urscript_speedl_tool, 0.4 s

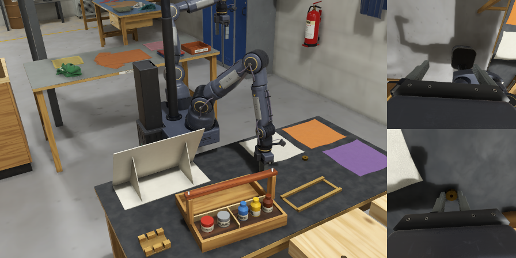R 289 1043 1469, 0 100 0, 27 0 -96, 29. L 145 577 2229, 0 100 0, 40 0 -92, 110. Base. Camera 1060, -2 48 88, 100 4 0

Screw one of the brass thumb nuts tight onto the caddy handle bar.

speedl(in_tool([-0.003, 0.002, -0.054, 0.00, 0.00, 0.00]), a=5) # right
rq_move(198) # right
speedl(in_tool([0.000, 0.000, 0.000, 0.00, 0.00, 0.00]), a=5) # left
rq_move(0) # left
set_base([0.000, 0.000, 0.000])
